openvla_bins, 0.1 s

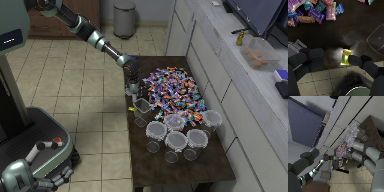R -220 173 629, 78 -27 56, 13 95 27, 66, tips 0 -42 141, 12 41 143, -12 41 143. L -40 25 1319, 10 73 68, -11 68 -72, 43, tips 0 30 129, 12 -29 130, -12 -29 131. Camera 1383, 9 -72 -69

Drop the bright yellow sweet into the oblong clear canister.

128 128 128 128 128 128 134 128 128 128 128 128 128 128 128 128 124 135 129 129 131 129 87 128 128 128 128 128 128 128 128 128
